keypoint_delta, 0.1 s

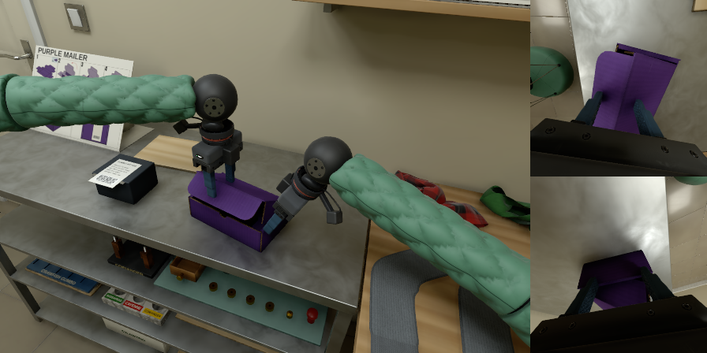R 55 489 537, -35 91 23, -56 -1 -83, 75. L -81 431 580, 2 100 4, 54 -5 84, 56. Base. Camera 563, 3 57 82, 100 -5 0

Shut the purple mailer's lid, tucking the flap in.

R497509500507500504502501496 L488509484518484528525507538
